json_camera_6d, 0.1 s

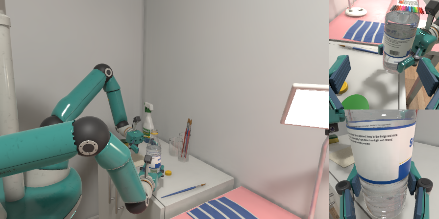R -45 246 869, 18 -17 97, 98 7 -17, 59. L -75 175 925, 63 37 -68, -75 7 -65, 96. Camera 488, 4 -98 -18
{"right": {"position": [-0.045, 0.246, 0.869], "rotation": [0.043, -0.982, -0.181, 0.983, 0.074, -0.165], "gripper": 0.059}, "left": {"position": [-0.075, 0.175, 0.925], "rotation": [0.189, -0.928, -0.322, -0.752, 0.074, -0.655], "gripper": 0.096}}

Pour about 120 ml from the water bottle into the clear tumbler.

{"right": {"position": [-0.045, 0.245, 0.869], "rotation": [0.043, -0.982, -0.182, 0.984, 0.074, -0.165], "gripper": 0.055}, "left": {"position": [-0.089, 0.177, 0.907], "rotation": [0.062, -0.978, -0.200, -0.766, 0.082, -0.638], "gripper": 0.096}}
